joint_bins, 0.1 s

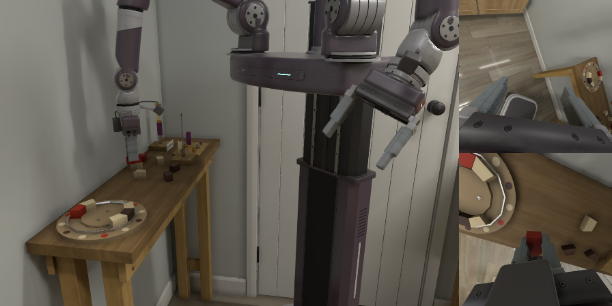R joints 15 52 26 92 1 10 -1, 415 -284 127, 0 0 -100, -26 -97 0, 24. L joints 69 11 46 117 81 36 50, 269 373 284, 55 -21 -81, 20 -91 37, 94. Torso joints 941. Base. Camera 794 749 463, -55 -78 -30, -81 58 -1

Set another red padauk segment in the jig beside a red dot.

128 128 128 128 128 128 128 0 128 128 128 128 128 128 128 255 128 142 145 128
